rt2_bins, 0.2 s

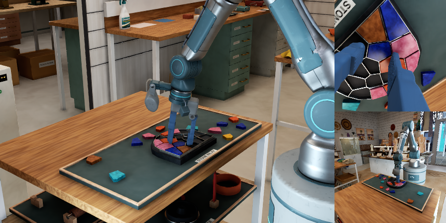R 509 -151 935, 16 2 -99, 96 22 16, 46. Base. Camera 134 1070 1516, 29 -89 -35, -95 -30 -1

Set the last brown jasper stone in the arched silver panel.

0 130 129 133 128 128 128 125 128 128 128
